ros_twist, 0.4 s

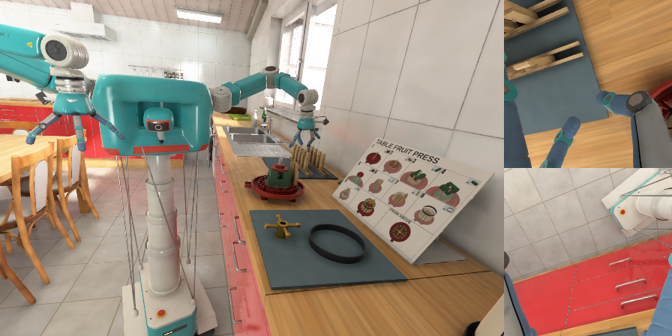R 372 -240 246, 1 0 -100, -13 99 0, 126, tips 0 -95 108, 95 0 109, 0 95 109, -93 0 110. L 277 619 185, -3 15 -99, 99 10 -2, 28, tips 0 20 123, 96 0 109, 0 -21 123, -95 0 110. Base. Camera 1104 -155 416, -81 48 -32, 49 87 8

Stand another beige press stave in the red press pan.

right_twist: {linear: {x: 0.000, y: 0.000, z: 0.000}, angular: {x: 0.00, y: 0.00, z: 0.00}}
right_gripper: {position: 0.126}
right_thumb: {thumb_x: 0.000, thumb_y: 0.000, thumb_z: 0.000}
right_index: {index_x: 0.000, index_y: 0.000, index_z: 0.000}
right_middle: {middle_x: 0.000, middle_y: 0.000, middle_z: 0.000}
right_ring: {ring_x: 0.000, ring_y: 0.000, ring_z: 0.000}
left_twist: {linear: {x: -0.111, y: 0.160, z: -0.036}, angular: {x: 0.01, y: -0.03, z: 1.82}}
left_gripper: {position: 0.028}
left_thumb: {thumb_x: 0.000, thumb_y: 0.000, thumb_z: 0.000}
left_index: {index_x: 0.000, index_y: 0.000, index_z: 0.000}
left_middle: {middle_x: 0.000, middle_y: 0.000, middle_z: 0.000}
left_ring: {ring_x: 0.000, ring_y: 0.000, ring_z: 0.000}
cmd_vel: {linear: {x: 0.000, y: 0.000}, angular: {z: 0.000}}
